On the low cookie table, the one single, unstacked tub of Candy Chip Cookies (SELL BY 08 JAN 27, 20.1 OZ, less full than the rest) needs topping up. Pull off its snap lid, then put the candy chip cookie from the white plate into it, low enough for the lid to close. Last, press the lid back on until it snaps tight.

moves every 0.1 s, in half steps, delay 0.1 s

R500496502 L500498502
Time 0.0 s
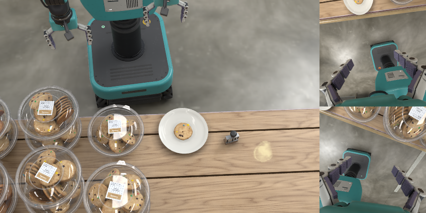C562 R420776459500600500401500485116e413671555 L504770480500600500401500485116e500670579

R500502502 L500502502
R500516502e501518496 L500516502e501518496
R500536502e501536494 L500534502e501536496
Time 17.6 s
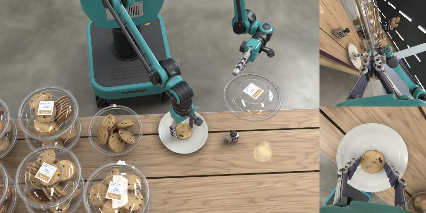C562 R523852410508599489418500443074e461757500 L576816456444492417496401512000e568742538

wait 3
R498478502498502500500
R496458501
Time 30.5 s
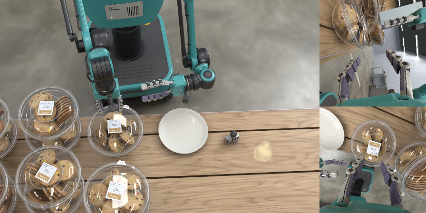C562 R454800412500600500401500486073e427708512 L486823438403500475500400500080e529746506

R495460517 L502494500
hold
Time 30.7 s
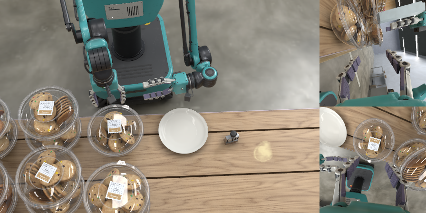C562 R454795414500600500401500486080e427706515 L487822438403500475500400500080e529745506

hold
hold
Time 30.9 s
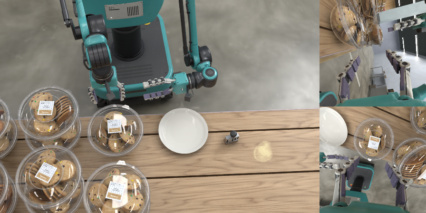C562 R454793414500600500401500486080e427706515 L487822438403500475500400500080e529745506

hold
hold
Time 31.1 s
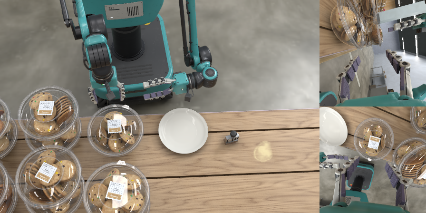C562 R454793414500600500401500486080e427706515 L487822438403500475500400500080e529745506

hold
L498496502
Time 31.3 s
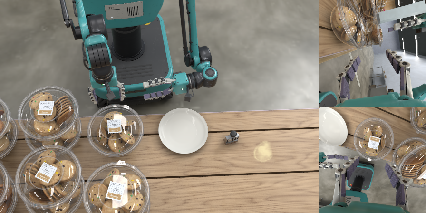C562 R454793414500600500401500486080e427706515 L487822438403500475500400500080e529745506

hold
hold
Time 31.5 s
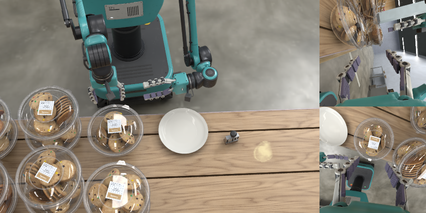C562 R454793414500600500401500486080e427706515 L487822438403500475500400500080e529745506

hold
hold
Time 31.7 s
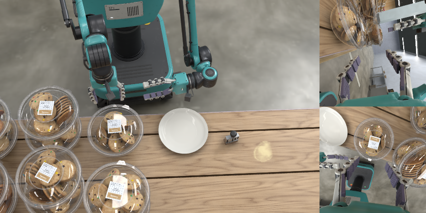C562 R454793414500600500401500486080e427706515 L487822438403500475500400500080e529745506

done
